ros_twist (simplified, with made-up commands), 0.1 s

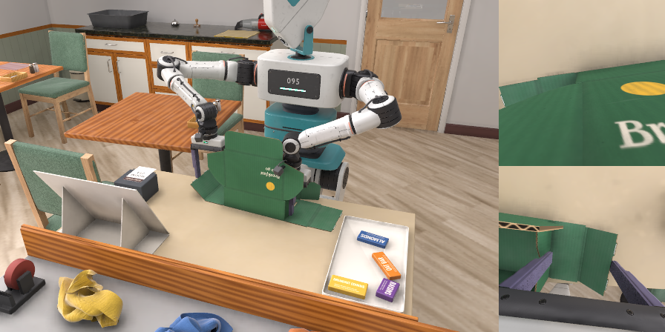R 380 -226 65, 0 5 -100, -3 -100 -5, 121. L 411 94 15, 0 0 -100, -2 -100 0, 2. Base. Camera 1638 511 845, -81 -38 -45, -42 91 -1

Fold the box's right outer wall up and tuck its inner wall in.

right_twist: {linear: {x: -0.003, y: -0.099, z: -0.066}, angular: {x: 0.15, y: 0.00, z: -0.02}}
right_gripper: {position: 0.120}
left_twist: {linear: {x: 0.000, y: 0.010, z: 0.000}, angular: {x: 0.00, y: 0.00, z: 0.00}}
left_gripper: {position: 0.003}
cmd_vel: {linear: {x: 0.002, y: 0.003}, angular: {z: 0.00}}
